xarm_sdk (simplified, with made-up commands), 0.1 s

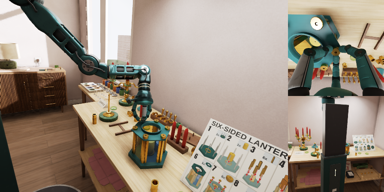R 439 -338 174, 0 0 -100, 62 79 1, 19, tips 0 -19 152, 15 9 152, -15 9 152. Base. Camera -92 -797 544, 72 62 -33, 67 -73 9
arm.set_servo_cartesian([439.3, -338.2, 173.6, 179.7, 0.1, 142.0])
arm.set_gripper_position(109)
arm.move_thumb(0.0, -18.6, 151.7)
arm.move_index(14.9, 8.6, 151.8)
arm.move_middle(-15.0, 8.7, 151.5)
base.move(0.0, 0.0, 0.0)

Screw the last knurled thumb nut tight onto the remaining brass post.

arm.set_servo_cartesian([439.3, -339.2, 175.6, 178.6, 0.1, 113.2])
arm.set_gripper_position(22)
arm.move_thumb(0.0, -5.6, 146.2)
arm.move_index(-2.1, -0.9, 142.3)
arm.move_middle(0.0, 0.2, 143.0)
